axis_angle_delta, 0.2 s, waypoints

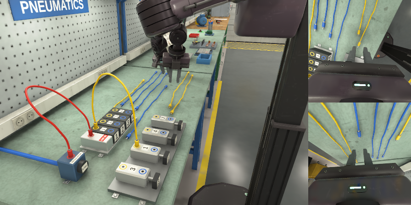R 479 -288 104, -5 -51 -86, 99 -10 0, 22. L 361 8 172, 9 -22 -97, -96 -27 -3, 22. Base. Camera 153 925 510, 28 -86 -43, -95 -31 0

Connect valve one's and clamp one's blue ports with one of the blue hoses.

right position: 0.1 -0.1 -1.6; rotation: -0.89 0.10 0.45 5.6
left position: -0.1 0.0 0.0; rotation: 0.03 -0.71 0.70 0.1
base: 0.0 0.0 0.0
